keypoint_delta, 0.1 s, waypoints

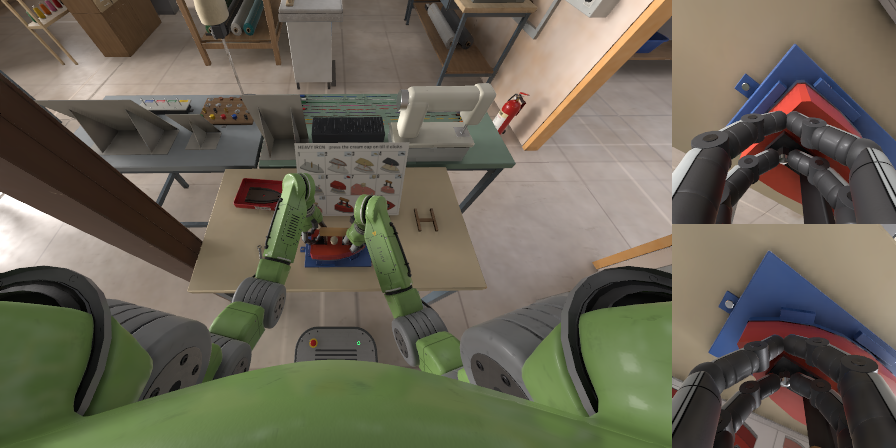R 73 738 343, -7 99 9, -79 0 -61, 0, tips 18 -6 146, 18 7 146, -18 12 147, -18 -10 147. L -84 739 372, 8 99 -10, 76 0 64, 0, tips 18 7 145, 18 -5 145, -18 -10 147, -18 11 146. Base. Head 0 60. Camera 827, 0 87 50, 100 0 0

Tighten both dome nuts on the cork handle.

R498501499506501501497501498t500501499i500499499m500496498r500505498 L502501501500499499498499502t500492496i500513493m500520491r500482492 B500500500 E500499
